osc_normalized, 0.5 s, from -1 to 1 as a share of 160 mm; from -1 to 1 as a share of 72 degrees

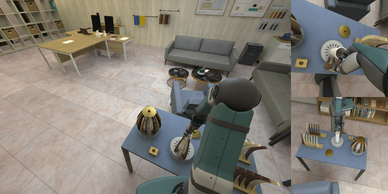R 419 -137 1094, -31 52 -80, 41 -69 -60, 4, tips 16 33 124, 15 62 126, 6 41 63. Base. Camera 24 168 1820, 75 -4 -66, -6 -100 0

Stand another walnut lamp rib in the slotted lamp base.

[0.019, 0.003, -0.041, 0.000, 0.000, 0.007, 1.00, 0.000, 0.000, 0.000, 0.000, 0.000, 0.000, 0.000, 0.000, 0.000, 0.000, 0.000, 0.000]
